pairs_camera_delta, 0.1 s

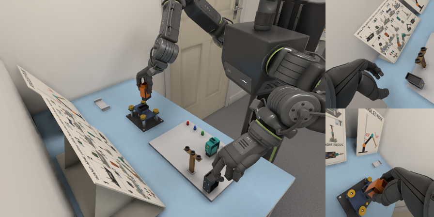R -69 -72 810, 4 82 58, -82 -30 49, 15, tips 12 25 104, 19 53 106, 5 53 105, -9 36 47, -18 35 43. L 156 151 469, 4 82 58, 96 -20 21, 32, tips 13 -17 105, 20 -62 105, 5 -62 105, -9 -34 56, -18 -33 50. Base. Camera 557, -4 -82 -57

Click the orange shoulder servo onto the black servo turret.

R: position x=-18 y=+7 z=+30 rotation rx=+0.5 ry=+9.4 rz=+6.6 grip=-14 thumb thumb_x=+1 thumb_y=+18 thumb_z=-6 index index_x=-1 index_y=-10 index_z=-3 middle middle_x=+0 middle_y=-7 middle_z=-3 ring ring_x=+0 ring_y=+0 ring_z=-1 little little_x=+0 little_y=+0 little_z=+0 | L: position x=+0 y=+0 z=+0 grip=+1 thumb thumb_x=+0 thumb_y=+0 thumb_z=+0 index index_x=+0 index_y=+0 index_z=+0 middle middle_x=+0 middle_y=+0 middle_z=+0 ring ring_x=+0 ring_y=+0 ring_z=+0 little little_x=+0 little_y=+0 little_z=+0
